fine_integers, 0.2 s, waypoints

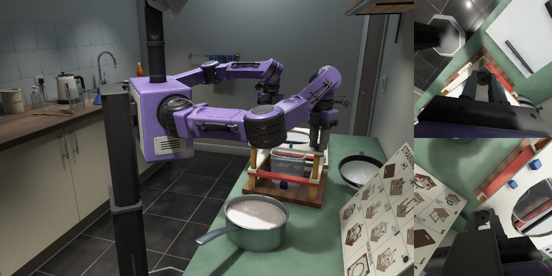R 501 -344 220, 0 0 -100, -20 98 0, 29. L 496 -38 220, 0 0 -100, 100 -9 0, 27. Base. Camera -156 -1123 578, 31 89 -32, 94 -33 -2
50070,-34389,22008,-3122,31212,5,2881,49623,-3849,22032,-23158,-21222,11,2692,0,0,0

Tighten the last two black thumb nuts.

50080,-34416,21979,-389,31367,1,0,49646,-3858,22035,-24834,-19230,10,28,-1,0,1
